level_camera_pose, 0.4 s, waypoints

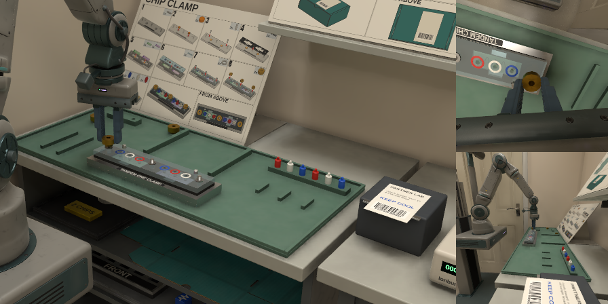R -219 554 1268, 1 100 0, -97 0 24, 25. Camera 620, 2 42 91, 100 -4 0
R445638567501600500403500524025

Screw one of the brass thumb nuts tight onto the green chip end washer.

R445638567501600500403501524040
